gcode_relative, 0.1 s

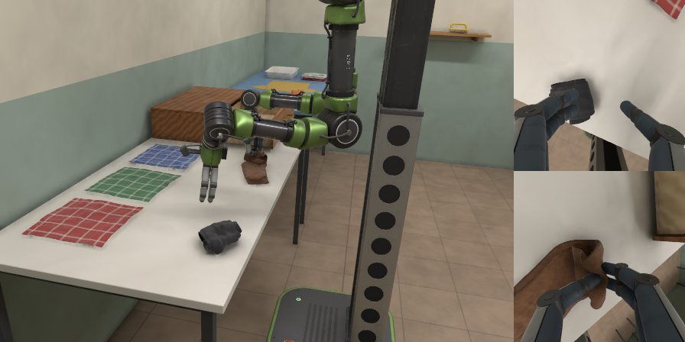R 385 -266 54, -14 -47 -87, -26 -84 49, 0, tips 0 -6 141, 12 11 146, -12 10 145. L 396 332 137, 13 5 -99, 36 -93 0, 59, tips 0 39 146, 12 -38 147, -12 -38 146. Base. Camera 30 1386 642, 19 -91 -37, -98 -22 3

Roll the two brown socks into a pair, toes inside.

T1 G91 G1 X0.3 Y1.9 Z0.6 A-2.0 B0.5 C0.9 S0.0
T2 G91 G1 X0.0 Y0.0 Z0.0 A0.0 B0.0 C0.0 S59.5
